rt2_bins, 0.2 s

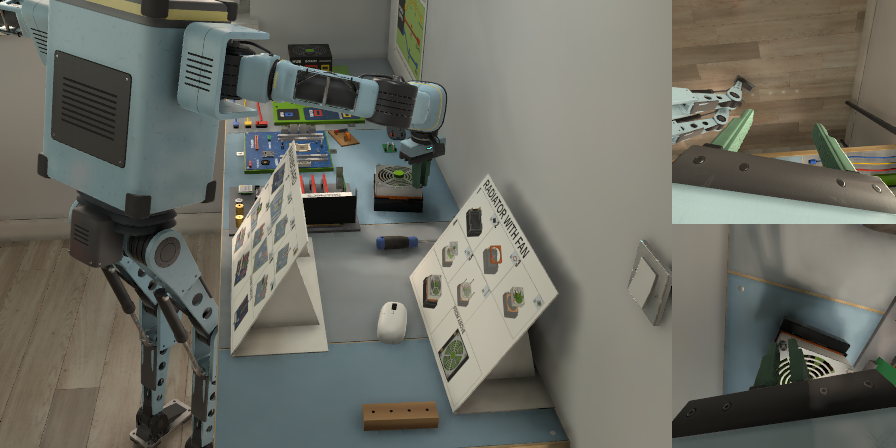R 464 -477 77, 0 0 -100, -93 37 0, 14. L 241 419 263, 0 1 -100, 91 41 1, 82. Base. Camera -1086 -1296 1021, 70 49 -53, 58 -81 2

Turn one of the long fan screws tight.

0 128 128 128 128 128 215 223 128 128 128 128 128 128 64 128 128 128
